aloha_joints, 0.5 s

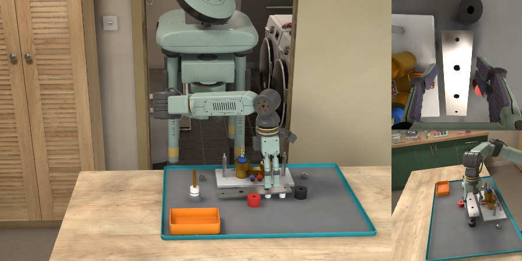R joints 32 108 -79 92 -71 95 -28, 727 169 64, 3 8 -100, 100 3 3, 68. Torso joints 579. Base. Camera 2307 -104 879, -92 2 -38, 3 100 0
[0.558, 1.887, -1.375, 1.609, -1.237, 1.663, -0.486, 0.56, 0.579, 0.000, 0.000, 0.000]

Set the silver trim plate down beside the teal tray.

[0.560, 1.864, -1.396, 1.629, -1.259, 1.638, -0.478, 0.56, 0.579, 0.000, 0.000, 0.000]
